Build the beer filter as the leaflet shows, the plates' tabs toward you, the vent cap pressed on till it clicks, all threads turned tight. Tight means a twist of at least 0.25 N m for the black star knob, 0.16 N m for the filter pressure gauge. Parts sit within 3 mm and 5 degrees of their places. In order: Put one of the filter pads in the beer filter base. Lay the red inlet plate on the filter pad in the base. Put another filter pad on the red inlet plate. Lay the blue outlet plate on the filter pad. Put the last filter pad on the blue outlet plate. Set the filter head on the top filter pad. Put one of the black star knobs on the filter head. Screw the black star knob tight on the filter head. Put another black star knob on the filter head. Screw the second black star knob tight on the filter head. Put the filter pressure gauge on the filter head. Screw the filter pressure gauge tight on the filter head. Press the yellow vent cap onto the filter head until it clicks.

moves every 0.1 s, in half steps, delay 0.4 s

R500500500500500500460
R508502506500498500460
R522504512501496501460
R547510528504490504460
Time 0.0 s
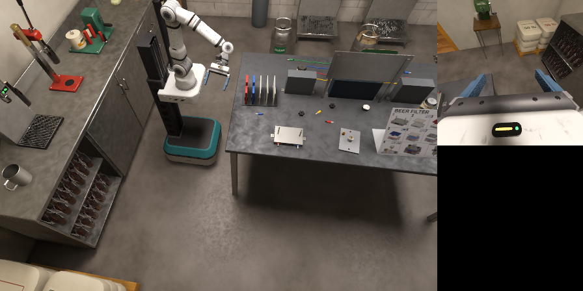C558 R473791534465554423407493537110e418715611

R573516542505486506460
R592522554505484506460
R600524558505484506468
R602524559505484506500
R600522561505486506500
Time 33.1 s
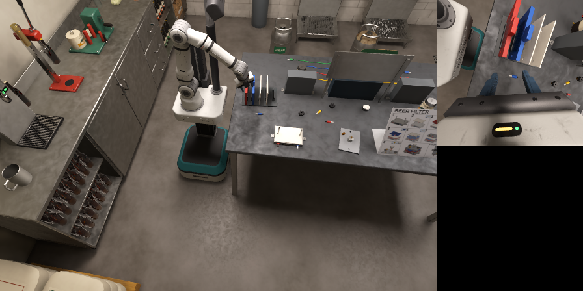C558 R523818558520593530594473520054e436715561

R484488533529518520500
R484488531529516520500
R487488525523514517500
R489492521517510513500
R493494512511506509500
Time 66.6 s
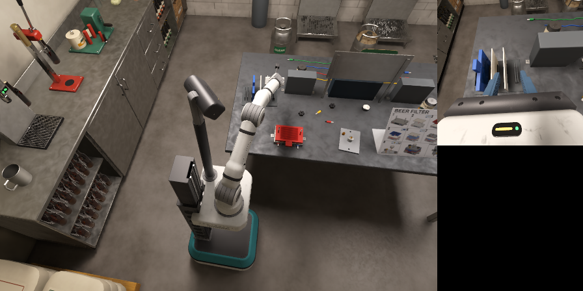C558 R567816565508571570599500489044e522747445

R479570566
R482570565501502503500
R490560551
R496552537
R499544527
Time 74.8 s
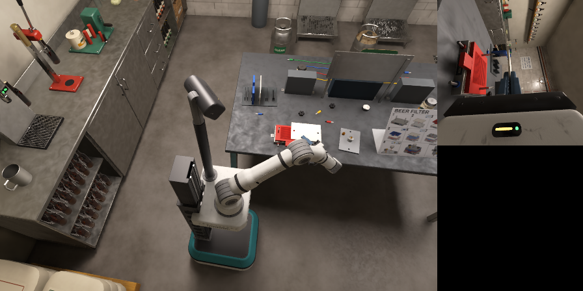C558 R597832469443500582500400500003e571763404

R454544545
R474540527
R490534510
R500526500
R500520500
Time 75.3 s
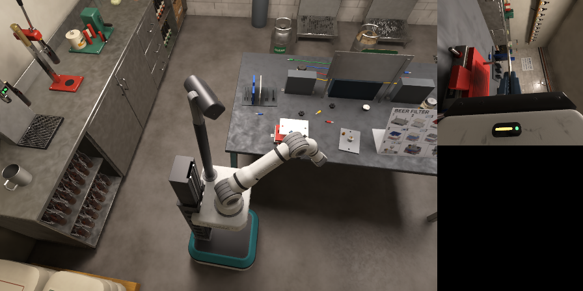C558 R583841483443500582500400500003e569765414

R500512500
hold
hold
R500500500
hold
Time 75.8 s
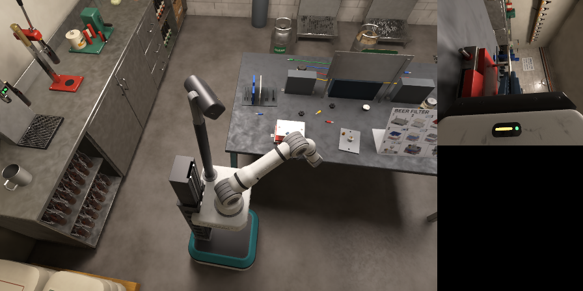C558 R581847485443500582500400500003e570769417

hold
R500508500
R500516500
R500518500
R500514500500500500515
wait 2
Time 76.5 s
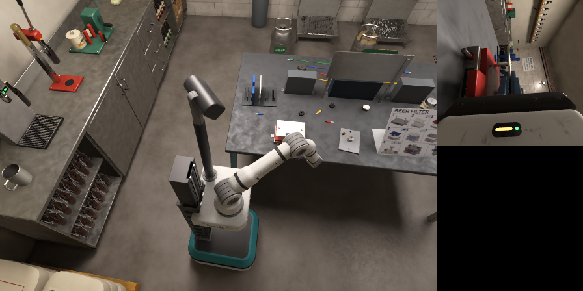C558 R582849485443500582500400500003e571770417

hold
R500500500500500500509
hold
R501500498
R503498495
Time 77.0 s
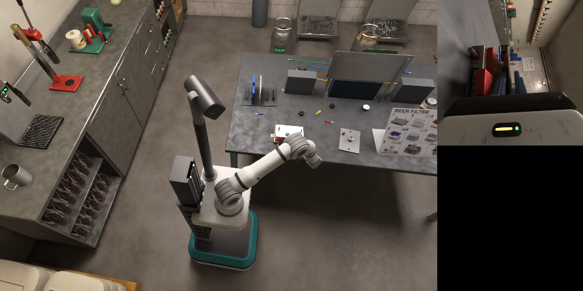C558 R582851485443500582500400500018e572772417

R505498491
R507500488
R510500487
R510500485
R510500485
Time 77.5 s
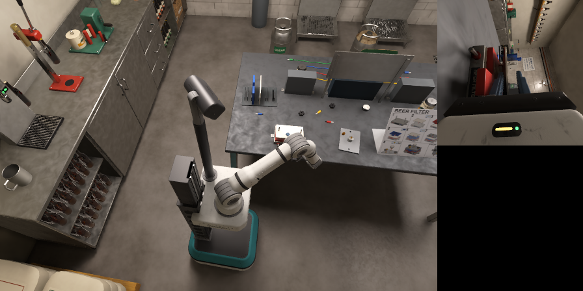C558 R582851484443500582500400500027e572772417

R510500483
R510498485
R508498490
R502500497
hold
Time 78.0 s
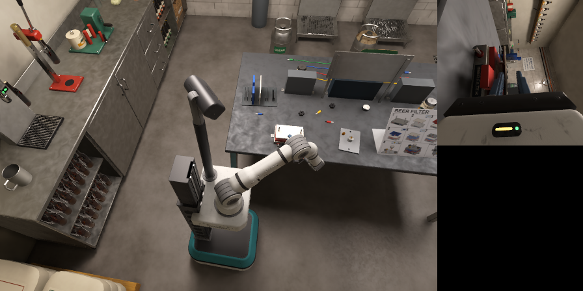C558 R585851480443500582500400500027e573773414

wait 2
R504500493
R510498485
R521498470
R528492463500500500527
R530468457499502502500
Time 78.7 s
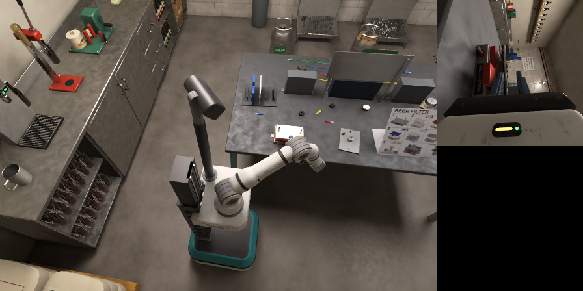C558 R586851479443500582500400500027e574773413

R526444466496506503500
R505438498491516504500
R483450534486526508500
R468460558481532510500
R465466563478534511500
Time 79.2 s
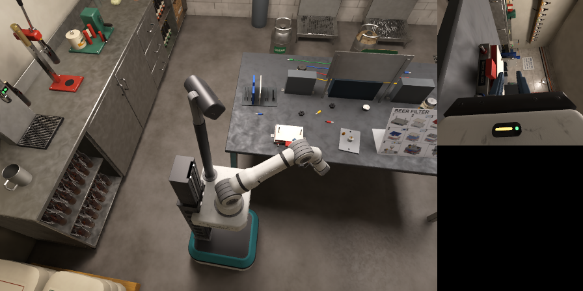C558 R592847471444500583500400501035e574769406

R464466565478534511500
R463470566479532509500
R463470566479530509500
R461470565481530510500
R461470565482530508500
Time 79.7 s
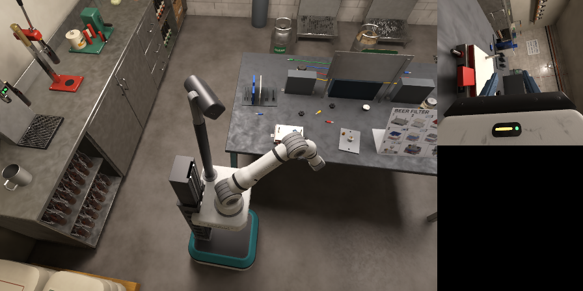C558 R587836481465510593509401514054e560750409

R460474565483528509500
R461474563485526510500
R461474563485526510500
R461474563487526511500
R458476564488526514500
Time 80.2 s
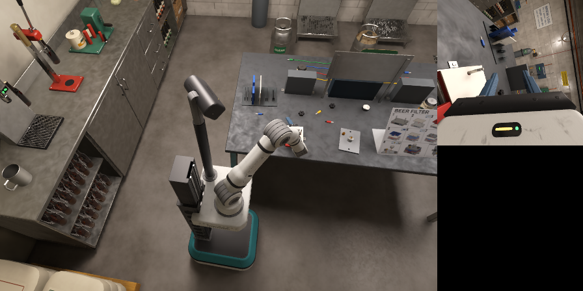C558 R577829498489524596523406526054e540736414

R460478565489526517500
R460478565490526517500
R459478562492526518500
R459480562493526521500
R458480564494524524500
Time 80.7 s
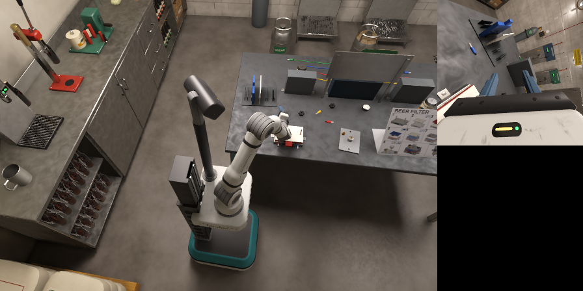C558 R567823514507535593539413530054e523729418

R458480564494524527500
R459482562493526528500
R457484561495526529500
R457486561494524531500
R458488559496522532500
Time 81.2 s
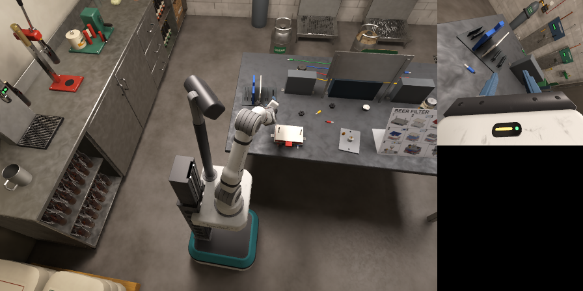C558 R557818530520544588561424524054e512727421

R460490556496522532500
R459492553495522534500
R459492553497520535500
R460492551497518535500
R461494549496518537500
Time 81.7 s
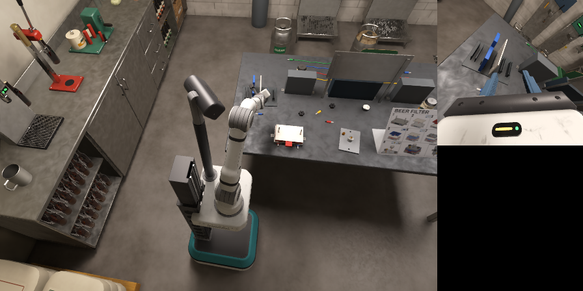C558 R546814545524554581583445512054e506729428

R460494551496516537500
R461498549496516537500
R464500544495514534500
R471500536496510528500
R478500527497506521500
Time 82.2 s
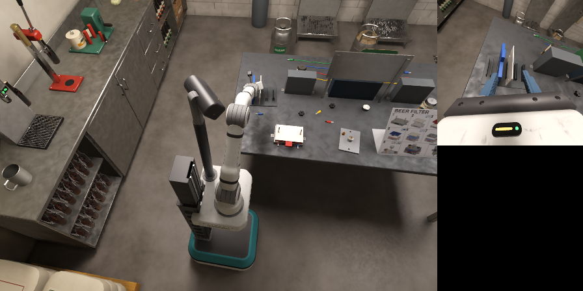C558 R536812558519564574596473498054e504733435

R486500517498504515500
R491500511500502509500
hold
hold
hold
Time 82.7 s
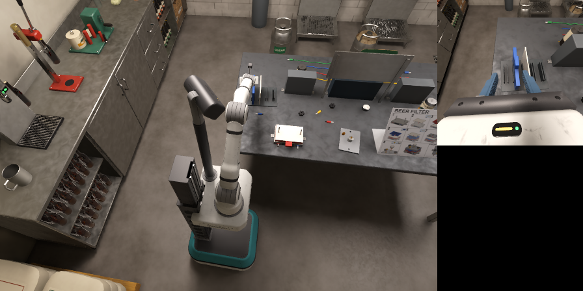C558 R529812567509570571599497489054e504738442

R507508508500500500486
R514520519
R529538539
R537548553
R540556559
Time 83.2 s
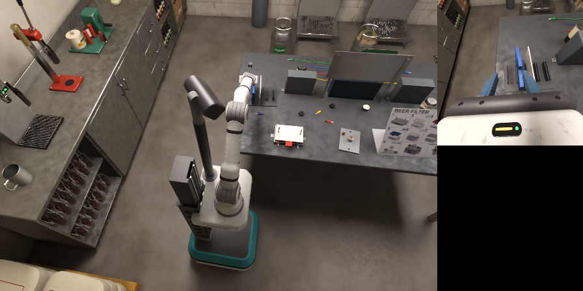C558 R528813569508570571599500489054e504739443

R537558557
R525552546500498500500
R514546533
R505540524
R503540520
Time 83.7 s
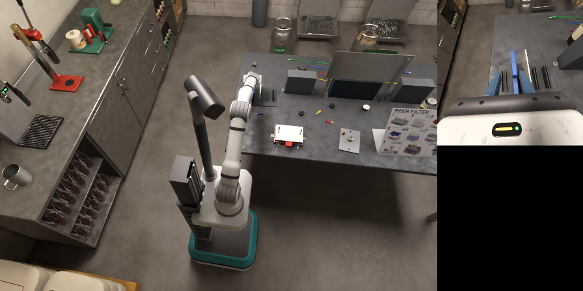C558 R537825581508571570599500489040e509753455

R502536517
R501530514
R500518509
R500510504
hold
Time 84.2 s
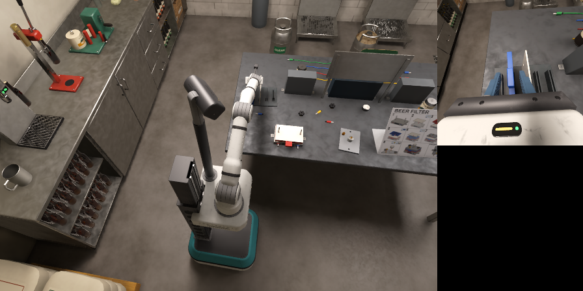C558 R539836588507571570599500490040e511763462

hold
R500500500500500500460
hold
hold
hold
hold
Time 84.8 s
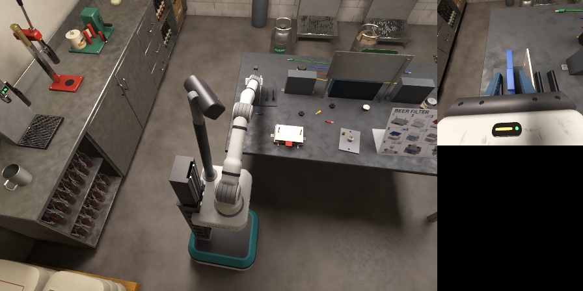C558 R539838589507571570599500490040e512766464

hold
hold
hold
R500488500
R500474500
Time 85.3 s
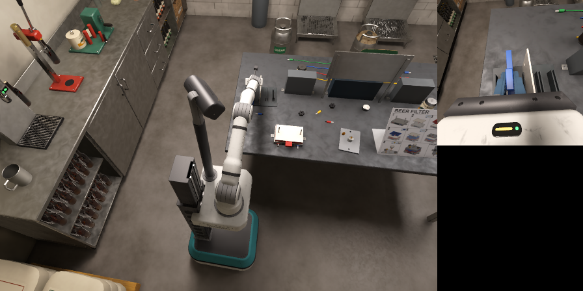C558 R539838589507571570599500490014e512766464

R500450500
R500430500
R500404500
R500390500
R501382498
R502388497
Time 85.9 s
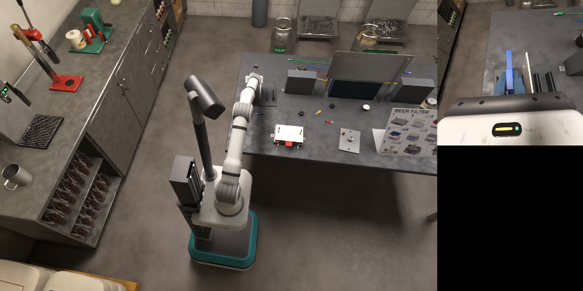C558 R539830589507571570599500490014e511763462

R510406487500500491500
R518432471501498482500
R528466454499496472500
R535492442498492467500
R539510435498490462500
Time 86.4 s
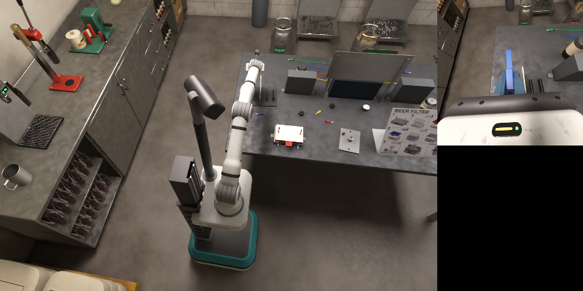C558 R539804588509571570599498490014e510756458

R540516433500488463500
R537516434500486463500
R539516435500484463500
R539516435500482463500
R540516433502480464500
